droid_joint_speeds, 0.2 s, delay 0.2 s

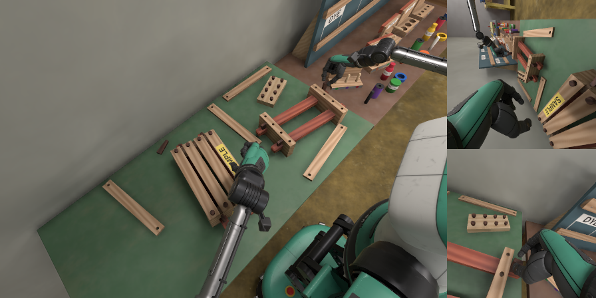R joints 104 94 -96 106 81 -48 37, 516 -446 119, 9 25 -96, 96 -29 2, 7, tips 16 31 124, 15 62 126, 7 45 65, -10 41 59, -22 41 53. L joints 117 71 -96 137 81 -42 -39, 459 95 222, 74 -2 -67, 10 99 9, 20, tips 15 -23 124, 16 -71 126, 6 -44 74, -10 -40 66, -21 -39 59. Torso joints 203. Base. Camera 227 330 828, 42 -32 -85, -68 -73 -6

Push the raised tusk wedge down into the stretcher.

[0.00, 0.00, 0.01, 0.00, 0.00, -0.01, 0.00, 1.00, 0.000, 0.019, 0.001, 0.004, -0.023, 0.001, 0.000, 0.000, 0.000, 0.000, 0.000, 0.000, 0.000, 0.000, 0.000, 0.00, 0.00, 0.00, 0.00, 0.00, 0.00, 0.00, 0.79, 0.000, 0.000, 0.000, 0.000, 0.000, 0.000, 0.000, 0.000, 0.000, 0.000, 0.000, 0.000, 0.000, 0.000, 0.000, 0.000, 0.000, 0.000, 0.00]
